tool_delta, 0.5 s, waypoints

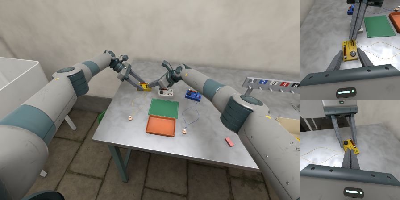R 3 566 700, -63 65 44, 57 0 82, 3. L -52 587 726, 71 70 -7, -9 0 -100, 59. Camera 611, 0 70 71, 100 0 0

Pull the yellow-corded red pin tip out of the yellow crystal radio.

R525500480500501500497 L496500505500499500486
